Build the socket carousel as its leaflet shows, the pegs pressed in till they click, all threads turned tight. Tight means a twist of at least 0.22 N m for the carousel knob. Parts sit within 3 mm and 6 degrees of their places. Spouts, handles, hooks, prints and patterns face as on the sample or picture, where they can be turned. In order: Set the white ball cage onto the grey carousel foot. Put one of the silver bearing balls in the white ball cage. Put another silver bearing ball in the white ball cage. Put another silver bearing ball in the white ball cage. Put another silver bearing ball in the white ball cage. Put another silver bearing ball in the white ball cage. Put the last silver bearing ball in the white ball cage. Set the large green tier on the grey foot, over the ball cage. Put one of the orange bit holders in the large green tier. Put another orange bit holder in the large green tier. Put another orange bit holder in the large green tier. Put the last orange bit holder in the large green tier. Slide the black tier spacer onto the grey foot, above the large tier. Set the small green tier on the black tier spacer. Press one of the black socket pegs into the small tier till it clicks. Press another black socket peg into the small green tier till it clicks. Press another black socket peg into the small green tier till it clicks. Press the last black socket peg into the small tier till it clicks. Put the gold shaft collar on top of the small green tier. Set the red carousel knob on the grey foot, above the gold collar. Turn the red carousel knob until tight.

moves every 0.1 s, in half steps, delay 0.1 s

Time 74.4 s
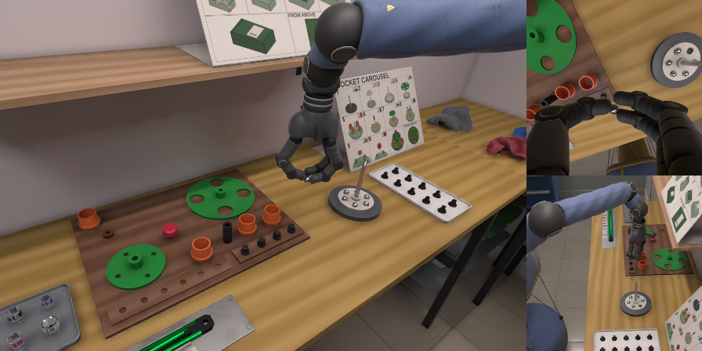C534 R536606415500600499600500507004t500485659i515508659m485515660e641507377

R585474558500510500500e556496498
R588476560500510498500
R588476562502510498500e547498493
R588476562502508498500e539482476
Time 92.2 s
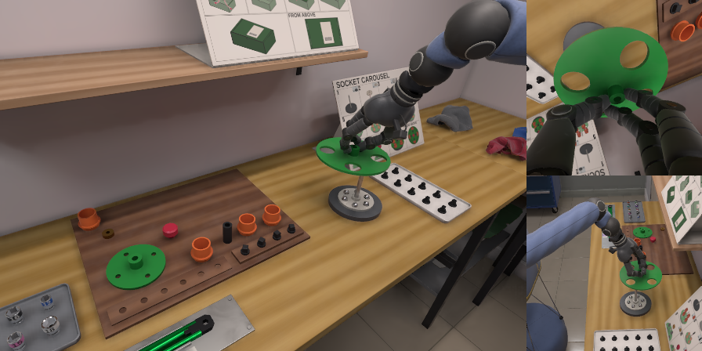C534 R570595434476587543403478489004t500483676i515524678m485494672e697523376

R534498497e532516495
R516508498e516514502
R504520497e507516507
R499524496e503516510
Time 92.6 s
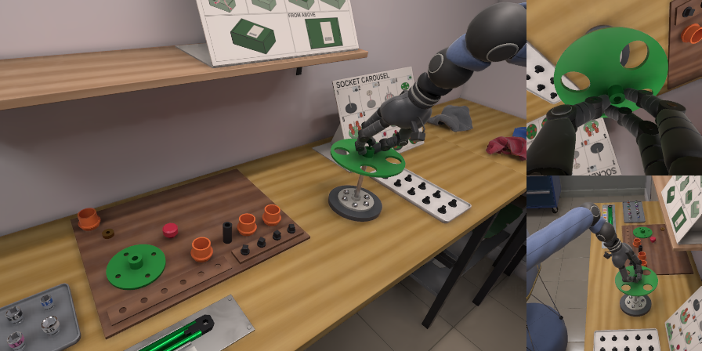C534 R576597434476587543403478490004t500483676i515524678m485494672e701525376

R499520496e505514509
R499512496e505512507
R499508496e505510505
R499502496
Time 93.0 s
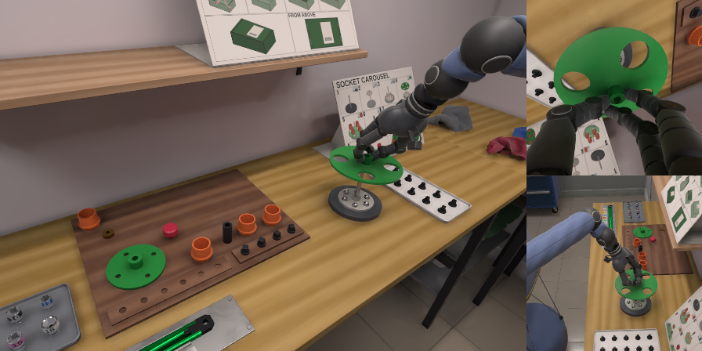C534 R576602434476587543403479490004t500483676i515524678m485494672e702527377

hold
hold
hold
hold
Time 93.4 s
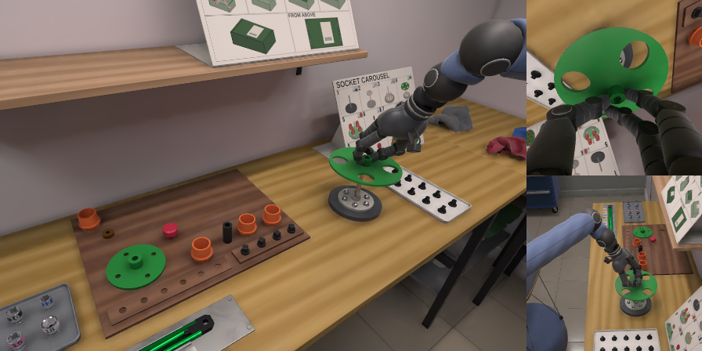C534 R576603434476587542403479490004t500483676i515524678m485494672e702527377

hold
hold
Ri500473489
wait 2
R499512496
R499530496
R499548496
R499554496e504526516
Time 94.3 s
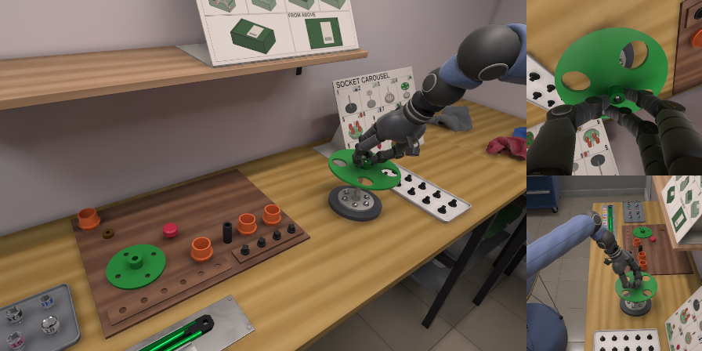C534 R576607434476587542403479490004t500483676i515524678m485494672e701530379

R499558496e504528516
R501558496e504530516
R501554496i500473488m500494497e506530515
R501544496e506526513
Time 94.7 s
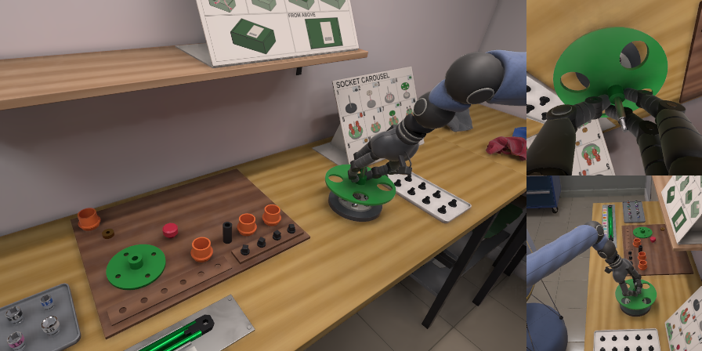C534 R575620434477588542403479490005t500483676i515524678m485495672e701534382

R501532496e506522511
R501520496e507518507
R501510496e507514505
Re507510503
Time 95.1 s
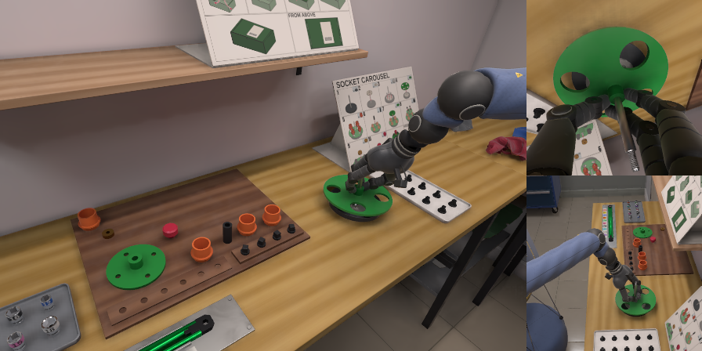C534 R576627434477588542403479490005t500483676i515524678m485495672e701537384

hold
hold
hold
hold
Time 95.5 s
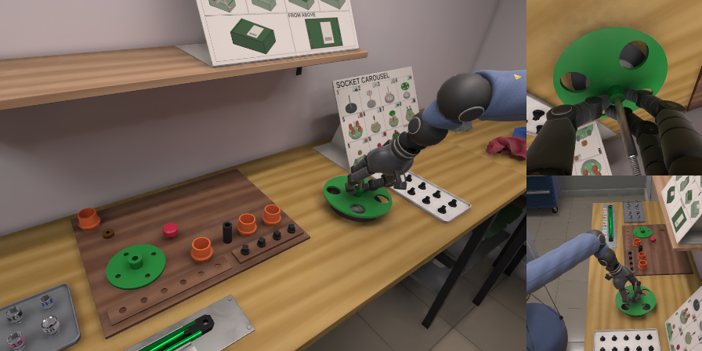C534 R576627434477588542403479490005t500483676i515524678m485495672e701537384

hold
hold
hold
hold
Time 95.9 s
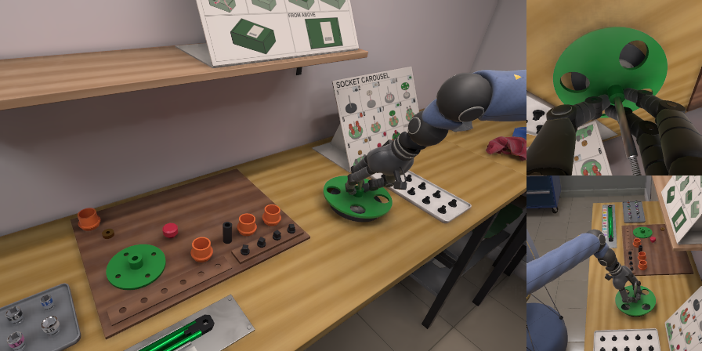C534 R576627434477588542403479490004t500483676i515524678m485495672e701537384

hold
hold
Rt500517493m500493496
R500498498t500513495i500479492m500495497
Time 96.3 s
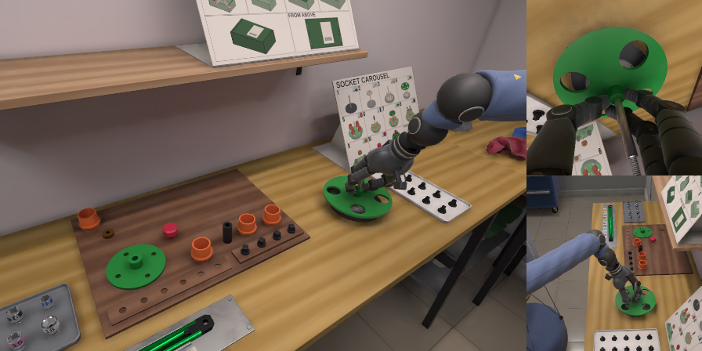C534 R576627434477588542403479490004t500483676i515524678m485495672e701537384

Rt500504499i500493498m500498499
R500498498500498502500t500499500i500501500m500501500
R500496498t500498500i500502500m500502501
Rt500497500i500503500m500504501
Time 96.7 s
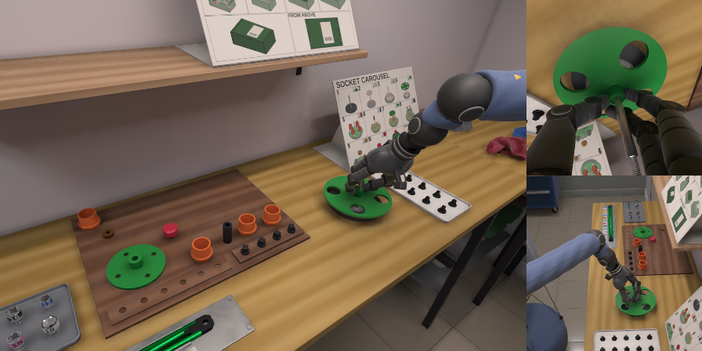C534 R576627434476588542403479489007t500482676i515526678m485496672e702537384

R499494496502502500500t500496500i500503500m500504500
R499492496t500486500i500512499m500527503
R499484496t500480500i500516499m500537503
R497474494t500486500i500511500m500532504
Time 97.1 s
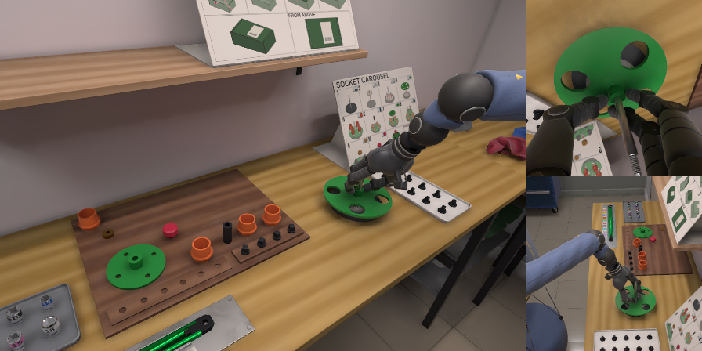C534 R576627434477587543403479490027t500472676i515533678m485510675e701536383

R488468475i500503500
R477468453498500498500i500497500e480472491
R462470435491504495500i500496500m500503501e453458495
R449472427487510492500e425448499
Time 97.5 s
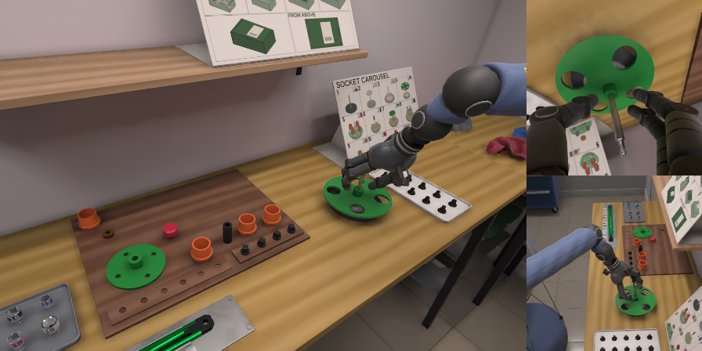C534 R573621428477588542403479490053t500462676i515539678m485535677e696530382

R436482424482512488500e404448506
R429492428478512489500e394456508
R422498439476512489500e388466510
R415498448476512489500e383460499
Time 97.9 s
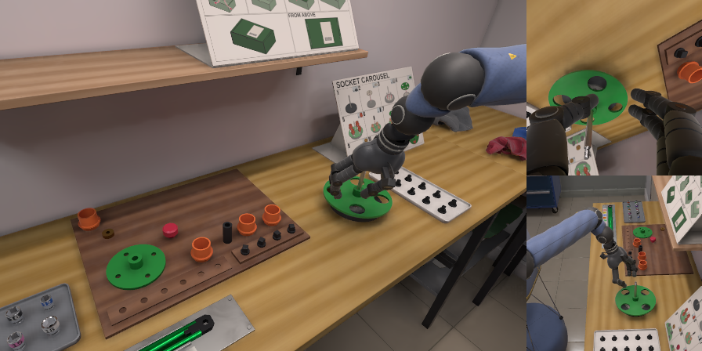C534 R559618412486594531401485501052t500462676i515537678m485536678e674519383

R410498463476512491500e379456490
R408498477478512491500e380474497
R404498494479512493500e382498509
R402502506477512493500e383514515
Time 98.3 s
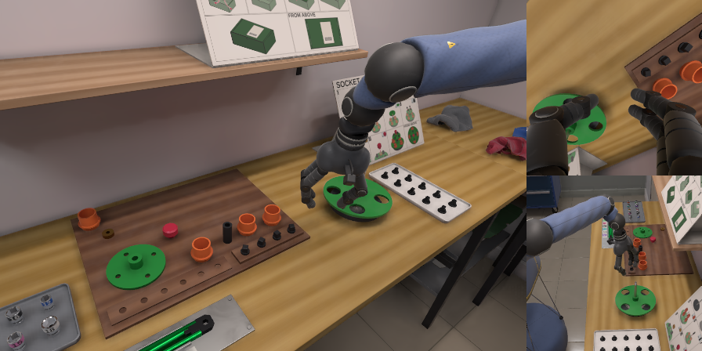C534 R540618405496599516401494512052t500462676i515537678m485536678e647513382

R401504515479510495500e385522513
R404508518483510496500e388526510
R419514516490506498500e410526509
R439518513e434524508
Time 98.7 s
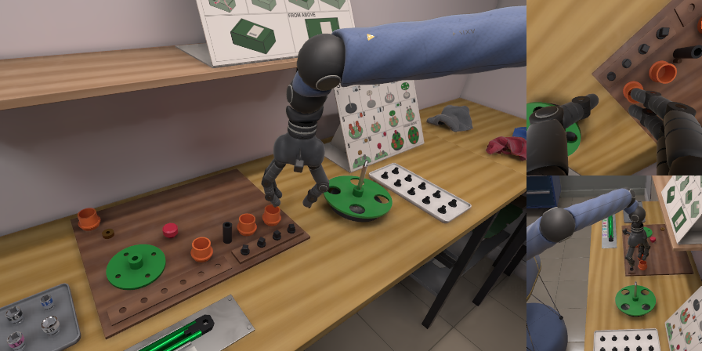C534 R519620409500600501402500520052t500462676i515537678m485536678e623517383

R467514507e467518507
Re493510505
hold
hold
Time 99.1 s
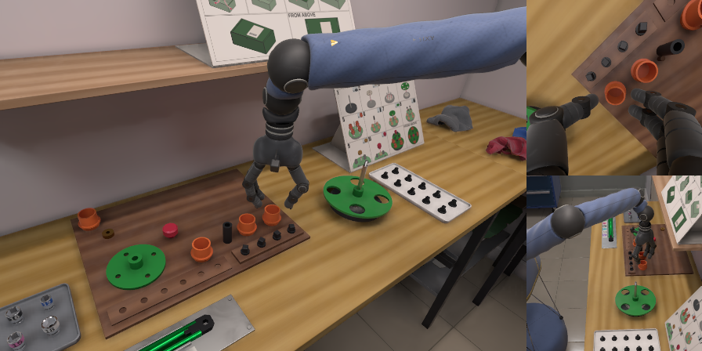C534 R513623410500600500402500520052t500462676i515537678m485536678e619518384

R497524496t500503500i500497500m500497500
R498546498t500504500i500495500m500495500
R500546498t500504500m500495500
R500524498500500502500t500504500i500495500m500495500
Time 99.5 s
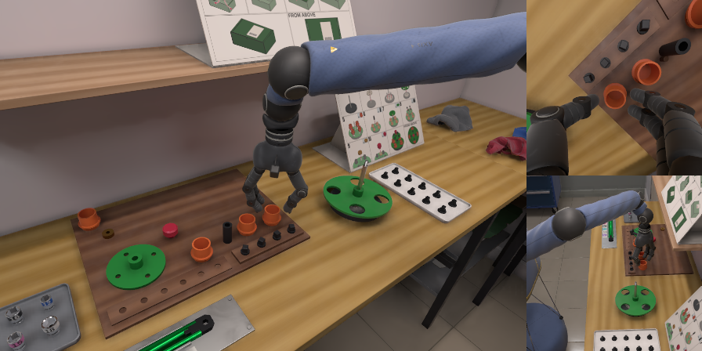C534 R513629411501600500402501520046t500465676i515534678m485533678e619522387

R499510496t500504500i500495500m500495500e501508506
R500504498t500504500i500495500m500495500
Rt500504500i500495500m500495500
Rt500504500i500495500m500495500
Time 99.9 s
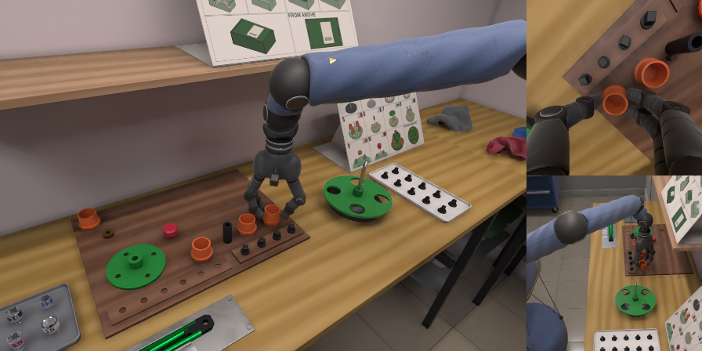C534 R513632410500600500402500520036t500470676i515528678m485527678e619523387

Rt500504500i500495500m500495500
Rt500499500i500499500m500500499
Rt500503499i500497499m500497499
Rt500508498i500494498m500494498
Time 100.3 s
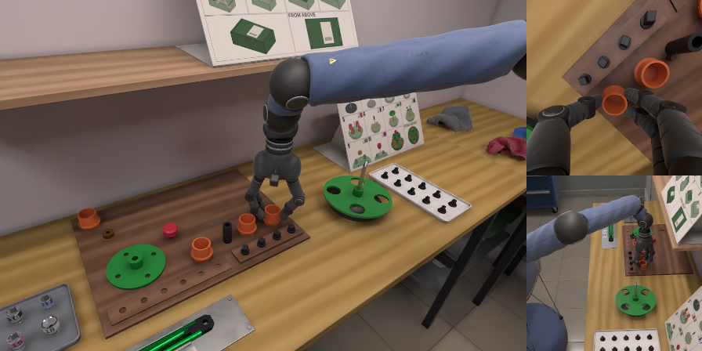C534 R513632410500600500402500520033t500470676i515525678m485525678e619523387

Rt500512496i500492497m500491497
R499490496m500492498
R504480497t500511497i500492498m500491498
R517464504
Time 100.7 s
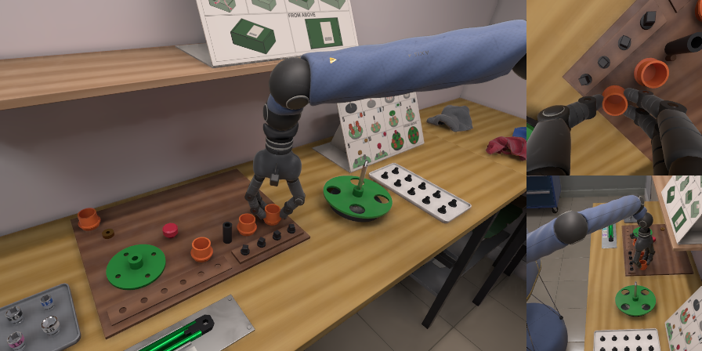C534 R513630410500600500402500520030t500473676i515525678m485525678e620522387

R537450507
R561438505e557470488
R579434498500498500500e572460479
R588436491500494498500e577444462
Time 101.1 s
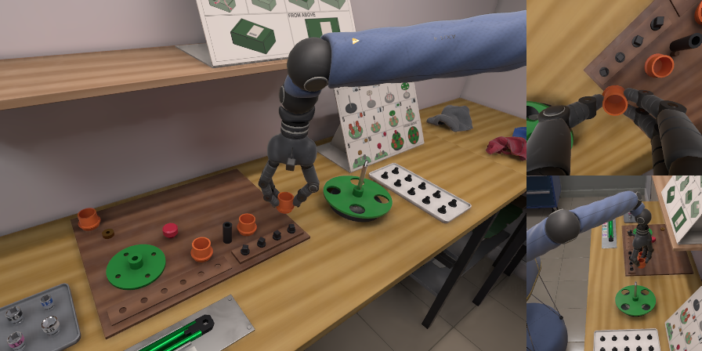C534 R525619412499600501402499520030t500473676i515525678m485524678e632515384

R593442484500494498500e581446460
R594446482500494498500e588462467
R597450484500494498500e591478474
R594450492500492498500e585482475
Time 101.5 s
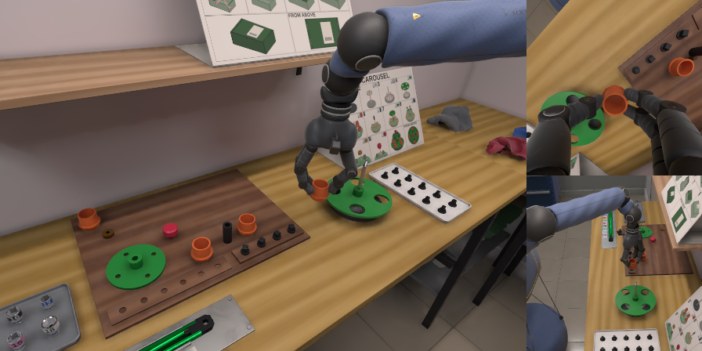C534 R546608409499600501401499515030t500473676i515525678m485524678e652506376

R592446505498492498500e577482472
R585442526498492498500e563484473
R575442543500492498500e545484475
R562442564500494498500e521484479
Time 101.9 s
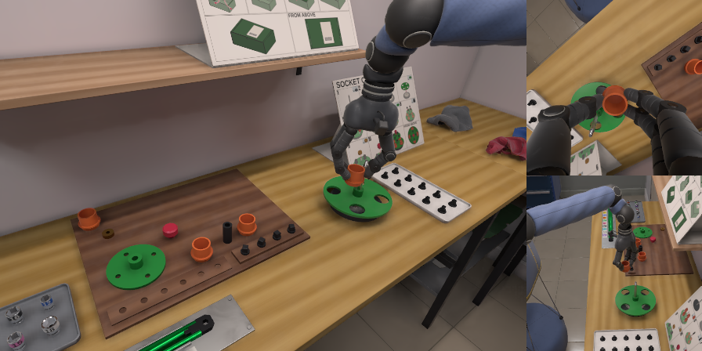C534 R564596413499600500400499509030t500473676i515525678m485524678e667503369

R550446578500494498500e497482480
R537450588502494498500e467468470
R528452593502494498500e452466473
R525452597e444478488
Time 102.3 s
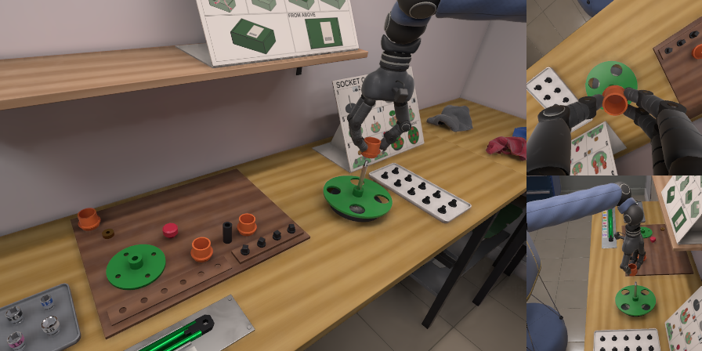C534 R573586431499600499400499504030t500473676i515525678m485524678e663497364

R526466595502498498500
R522510580
R514558553
R506592527
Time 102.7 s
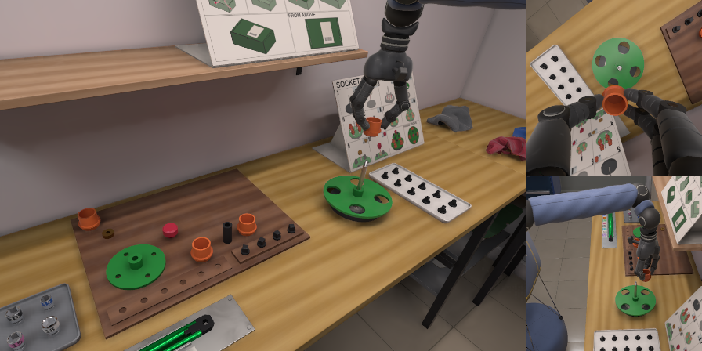C534 R578588448500600499400500504030t500473676i515525678m485524678e657499368

R501604508
R499608496
R499602494
R497588494
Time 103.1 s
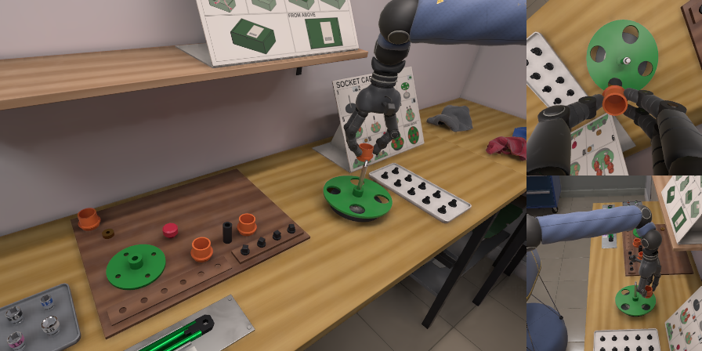C534 R579611449500600500400500504030t500473676i515525678m485524678e663510378

R499570496
R497536496
R499510496
hold
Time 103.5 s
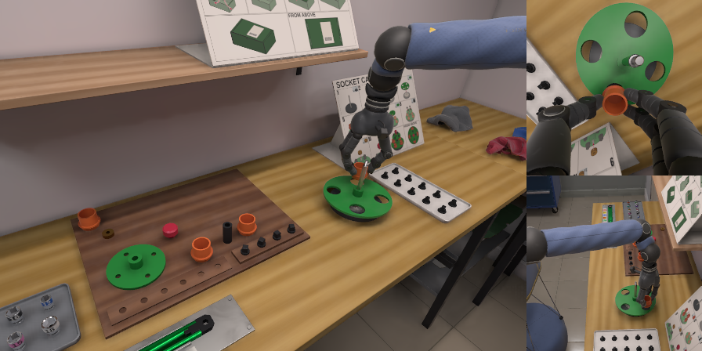C534 R578621449500600500400500504030t500473676i515525678m485524678e665515382

R500496498
hold
hold
hold
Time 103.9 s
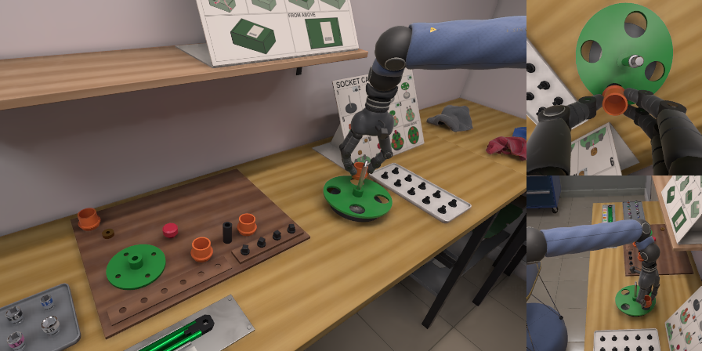C534 R578621449500600500400500504030t500473676i515525678m485524678e665515382

R500496498
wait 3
R499510496502500502500e505506503
R499520494e509512507
R501524494e510522515
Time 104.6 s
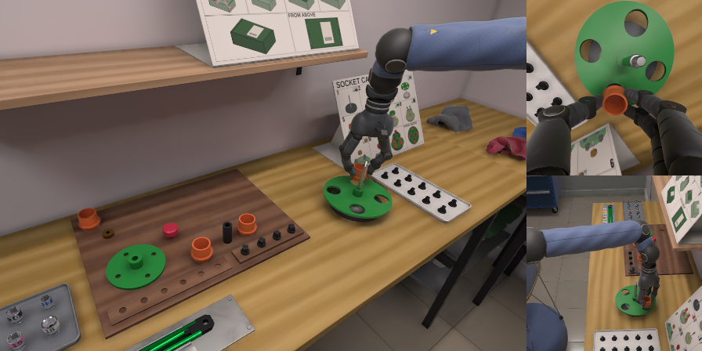C534 R579623449499600501400499504030t500473676i515525678m485524678e666516382

R499522496e511530521
R500518498e509532523
R500512498e507528519
Re504518512
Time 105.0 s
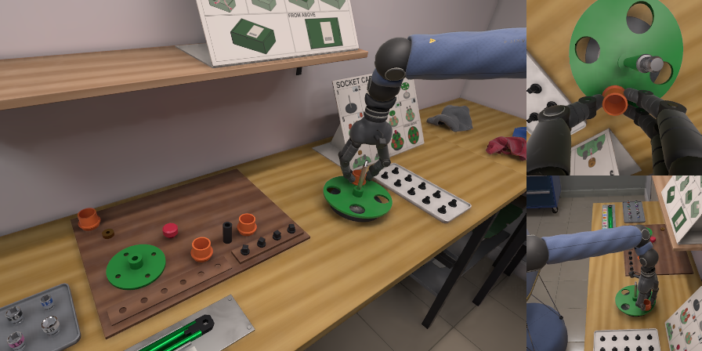C534 R579628449499600501400499504030t500473676i515525678m485524678e668521385

R499500496
hold
hold
R500498498t500508498i500494498m500493498
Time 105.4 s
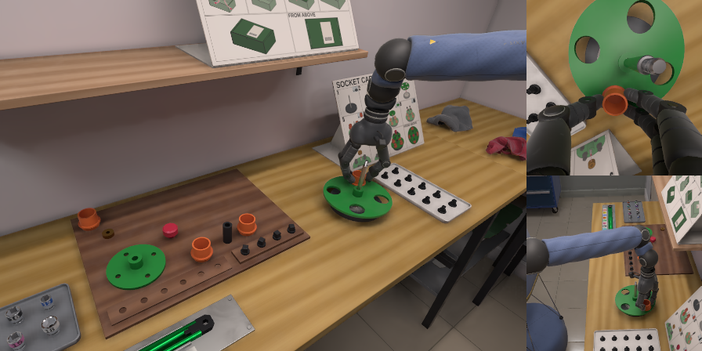C534 R579628449499600501400499504030t500473676i515525678m485524678e669522386

R500496498t500503499i500498499m500498499
Rt500499500i500501500m500501500
R498494498t500498500i500502500m500502500
R498486498t500497500i500503500m500503500
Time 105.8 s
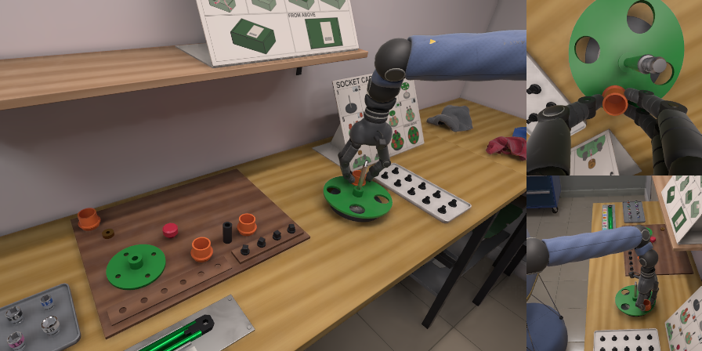C534 R579628449499600501400499504033t500471676i515526678m485526678e669521385

R497476492t500496500i500504500m500504500
R494470471t500491500i500510500m500510500
R488470445t500493500
R478472422502502500500i500506500
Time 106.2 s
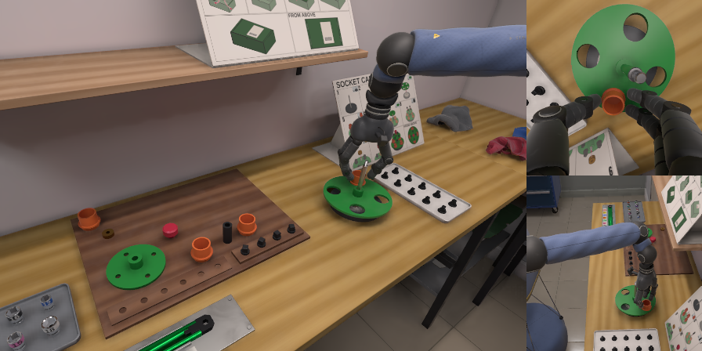C534 R577623444499600501400499504049t500463676i515534678m485534678e670519383

R468474408e506482485
R463482402498504498500e496482488
R459488403498506498500e493488493
R457494403498506500500e490494498
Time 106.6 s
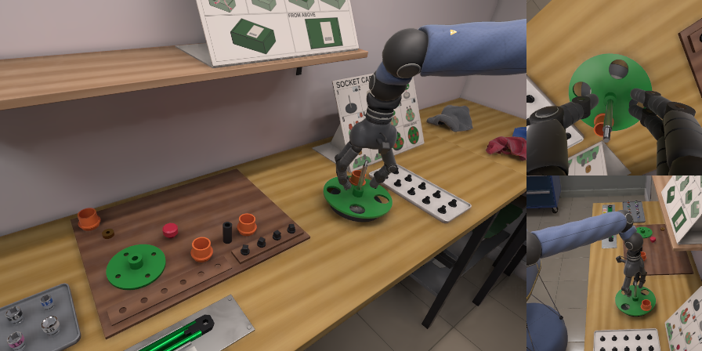C534 R570619424500600502400500507052t500462676i515536678m485537678e670515380

R455496403498506500500e486494498
R448496407498506500500e472494502
R437498412498506500500e456494504
R422500427498506500500e440496507
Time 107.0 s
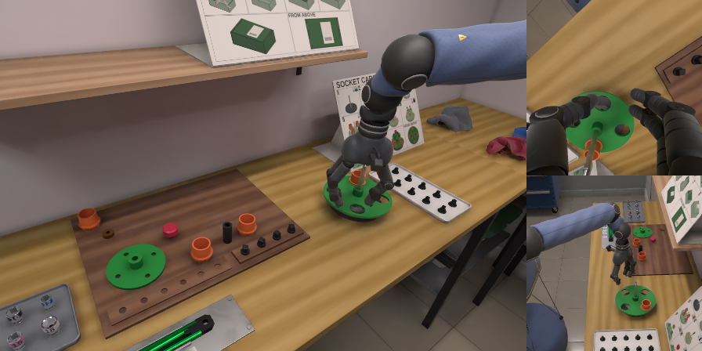C534 R559619405500600502401500511052t500462676i515536678m485537678e665512379

R412500440498506500500e427496509
R405498457498506500500e414498509
R399498472498504500500e408502508
R397500489498504500500e404506506
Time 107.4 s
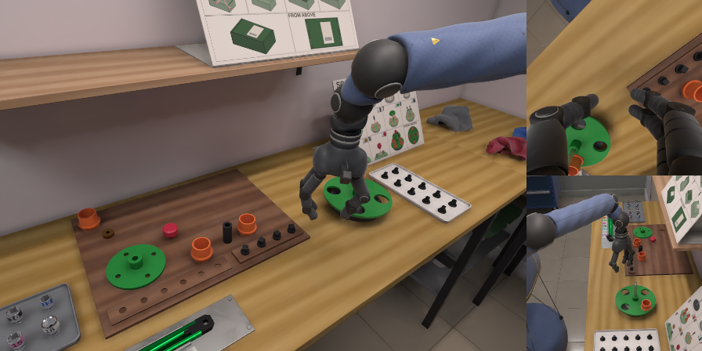C534 R539619396500600501401500515052t500462676i515536678m485537678e646511380

R395498501498506502500e404508504
R394500510500506502500e401510502
R395502512500506502500e401514498
R397504513
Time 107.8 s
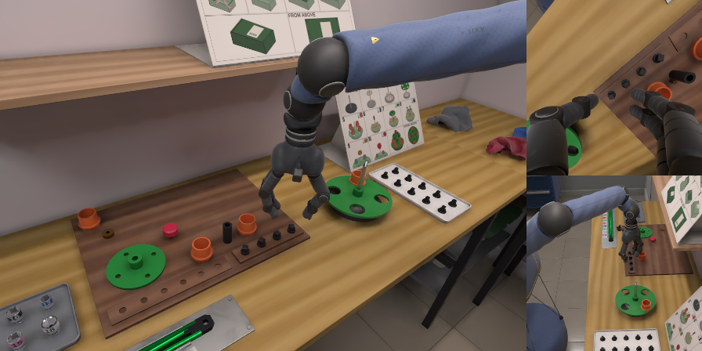C534 R517619397500600500402500519052t500462676i515536678m485537678e624512379

R401506515502502502500
R417514512502502502500
R435518510
R465512507
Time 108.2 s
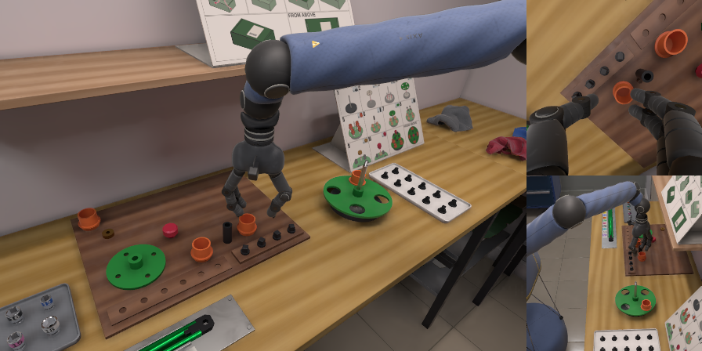C534 R499623400500600500402500521052t500462676i515536678m485537678e606516378

hold
hold
hold
hold
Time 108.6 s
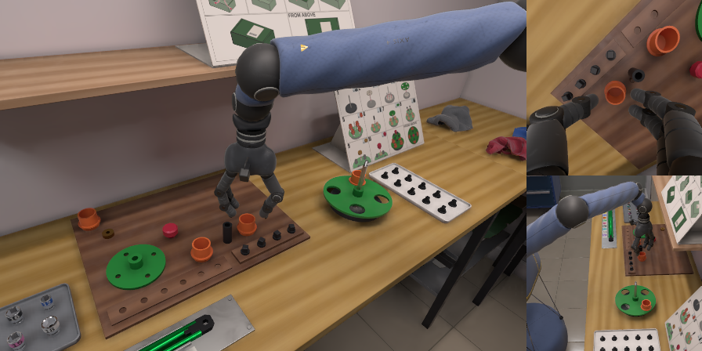C534 R497623401500600500402499521052t500462676i515536678m485537678e605517378

hold
R500522498t500505500i500495500m500495500e493512507
R499544496e490522516
R499544496i500495500m500495500e490526518
R498526498500500500500t500504500i500495500m500495500e494520513
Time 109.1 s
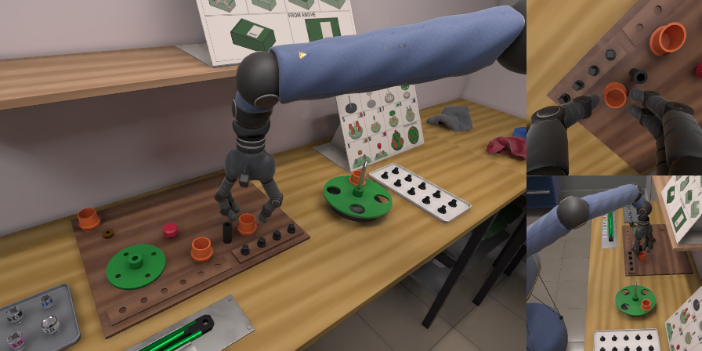C534 R497629401500600500402500521044t500466676i515532678m485533678e604520380

R500512498t500504500i500495500m500495500e497512508
R499504496t500504500i500495500m500495500
Rt500504500i500495500m500495500
Rt500504500i500495500m500495500
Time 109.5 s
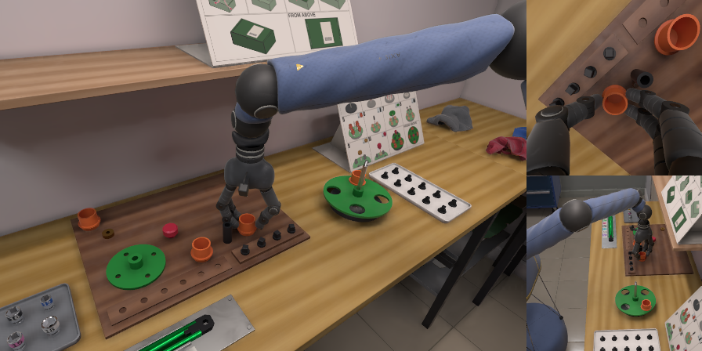C534 R497632401500600500402500521035t500470676i515527678m485527678e604521381

R500498498t500499500i500499500m500495500
Rt500503499i500497499m500497499
Rt500508498i500494498m500494498
Rt500513496i500492497m500492497
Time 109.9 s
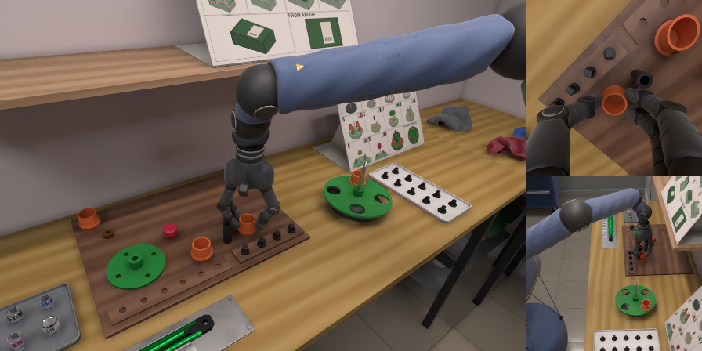C534 R497632401500600500402500521032t500471676i515525678m485525678e604521381

hold
Rt500512496i500491497m500491497
R500494498i500491498
R500486498
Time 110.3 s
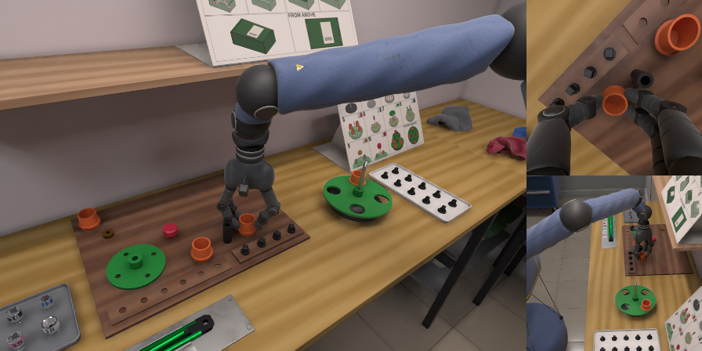C534 R497632401500600500402500521030t500472676i515525678m485525678e604521381

R508474499
R526460498
R548452507500496500500
R564450523500492500500e558472494
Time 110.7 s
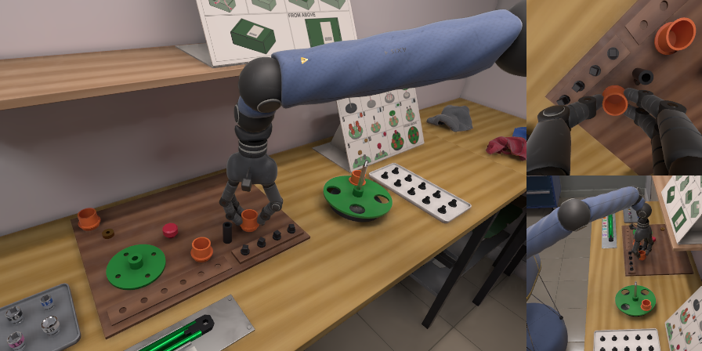C534 R501626401500600500402500520030t500472676i515525678m485525678e610517380

R577458539500488500500e564474495
R578464549500486500500e564482499
R579472557500484498500e561488501
R577480559500482498500e553490502
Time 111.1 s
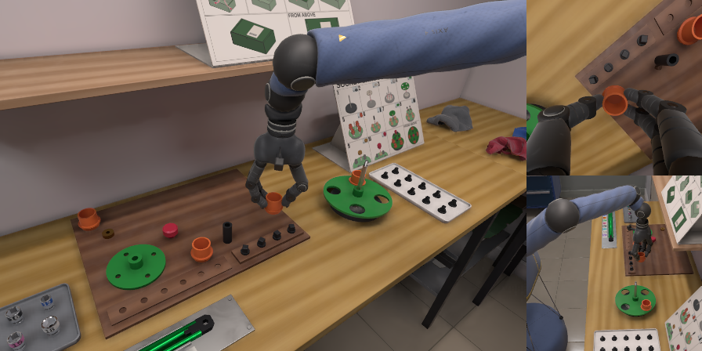C534 R517618410499600500401499511030t500472676i515525678m485525678e625512379

R576482562500482498500e553492502
R576484562502484500500e549494501
R578488563502484500500e549498501
R580490561502484500500e547498501
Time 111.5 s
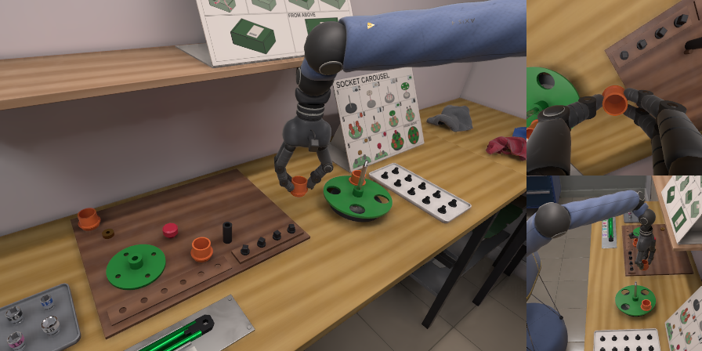C534 R534615424499600500400499498030t500472676i515525678m485525678e637510379

R581498557500484498500e547502503
R582508549500486498500e550508507
R574520536502490500500e550514509
R559530518e546516511
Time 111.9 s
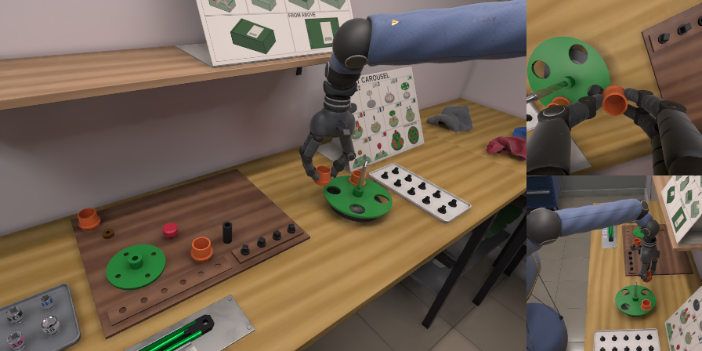C534 R551616436499600500401499487030t500472676i515525678m485525678e649511380

R537526503
R516512498
hold
R499498496500500498500
